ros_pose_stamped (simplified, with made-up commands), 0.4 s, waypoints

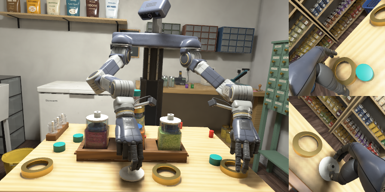R 721 -124 868, 0 0 -100, 97 26 0, 37, tips 15 21 124, 24 72 125, 7 72 125, -10 40 66, -22 40 59. L 686 227 863, 0 0 -100, -97 25 0, 96, tips 15 12 123, 24 -106 124, 6 -106 125, -10 -40 66, -21 -40 59. Base. Camera 1277 -132 1187, -98 6 -19, 5 100 5
right_pose: {position: {x: 0.7211, y: -0.1236, z: 0.8679}, orientation: {x: -0.608, y: -0.794, z: 0.002, w: 0.001}}
right_gripper: {position: 0.0367}
right_thumb: {thumb_x: 0.0150, thumb_y: 0.0207, thumb_z: 0.1241}
right_index: {index_x: 0.0236, index_y: 0.0725, index_z: 0.1250}
right_middle: {middle_x: 0.0066, middle_y: 0.0723, middle_z: 0.1251}
right_ring: {ring_x: -0.0096, ring_y: 0.0402, ring_z: 0.0659}
right_little: {little_x: -0.0215, little_y: 0.0395, little_z: 0.0590}
left_pose: {position: {x: 0.6863, y: 0.2268, z: 0.8631}, orientation: {x: 0.612, y: -0.791, z: 0.000, w: 0.001}}
left_gripper: {position: 0.0960}
left_thumb: {thumb_x: 0.0148, thumb_y: 0.0123, thumb_z: 0.1228}
left_index: {index_x: 0.0236, index_y: -0.1056, index_z: 0.1244}
left_middle: {middle_x: 0.0062, middle_y: -0.1065, middle_z: 0.1253}
left_ring: {ring_x: -0.0098, ring_y: -0.0399, ring_z: 0.0661}
left_little: {little_x: -0.0210, little_y: -0.0395, little_z: 0.0592}
base: {forward: 0.0000, left: 0.0000, turn_left: 0.000}

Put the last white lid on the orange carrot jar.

right_pose: {position: {x: 0.7210, y: -0.1256, z: 0.8479}, orientation: {x: -0.607, y: -0.794, z: 0.001, w: 0.004}}
right_gripper: {position: 0.0257}
right_thumb: {thumb_x: 0.0150, thumb_y: 0.0257, thumb_z: 0.1241}
right_index: {index_x: 0.0236, index_y: 0.0664, index_z: 0.1250}
right_middle: {middle_x: 0.0066, middle_y: 0.0648, middle_z: 0.1251}
right_ring: {ring_x: -0.0096, ring_y: 0.0402, ring_z: 0.0660}
right_little: {little_x: -0.0210, little_y: 0.0396, little_z: 0.0585}
left_pose: {position: {x: 0.6872, y: 0.2264, z: 0.8630}, orientation: {x: 0.608, y: -0.794, z: 0.001, w: 0.001}}
left_thumb: {thumb_x: 0.0148, thumb_y: 0.0124, thumb_z: 0.1228}
left_index: {index_x: 0.0236, index_y: -0.1055, index_z: 0.1244}
left_middle: {middle_x: 0.0061, middle_y: -0.1063, middle_z: 0.1249}
left_ring: {ring_x: -0.0099, ring_y: -0.0399, ring_z: 0.0660}
left_little: {little_x: -0.0207, little_y: -0.0395, little_z: 0.0593}
base: {forward: -0.0004, left: 0.0002, turn_left: 0.000}
